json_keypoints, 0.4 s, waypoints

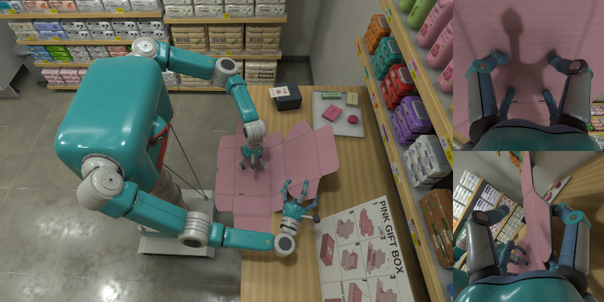R 632 -148 984, 35 93 8, -12 13 -98, 80, tips 0 -47 123, 47 0 123, 0 46 123, -47 0 123. L 457 23 875, -2 0 -100, -71 -70 1, 78, tips 0 47 123, 49 0 123, 0 -45 123, -46 0 123. Base. Camera 430 -581 1891, -7 54 -84, 100 6 -5
{"right": {"points": [589.8, -260.0, 974.0, 637.8, -154.5, 1032.8, 625.9, -141.5, 934.6], "thumb": [0.0, -46.8, 123.4], "index": [46.6, 0.0, 123.0], "middle": [0.0, 46.4, 123.0], "ring": [-46.8, 0.0, 123.3]}, "left": {"points": [459.1, 23.4, 995.4, 422.1, -11.5, 876.2, 492.3, 57.3, 874.8], "thumb": [0.0, 46.8, 123.1], "index": [48.9, 0.0, 123.0], "middle": [0.0, -44.9, 122.8], "ring": [-46.3, 0.0, 122.8]}, "base": [0.0, 0.0, 0.000]}

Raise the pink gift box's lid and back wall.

{"right": {"points": [590.9, -259.9, 973.3, 639.0, -154.4, 1031.9, 627.1, -141.5, 933.9], "thumb": [0.0, -47.2, 123.2], "index": [46.3, 0.0, 123.2], "middle": [0.0, 46.4, 124.0], "ring": [-47.2, 0.0, 123.6]}, "left": {"points": [461.1, 25.9, 986.9, 417.1, -14.2, 868.6, 497.2, 64.0, 865.3], "thumb": [0.0, 47.4, 123.5], "index": [47.9, 0.0, 123.0], "middle": [0.0, -59.2, 123.6], "ring": [-46.4, 0.0, 122.7]}, "base": [-0.1, 0.0, -0.001]}
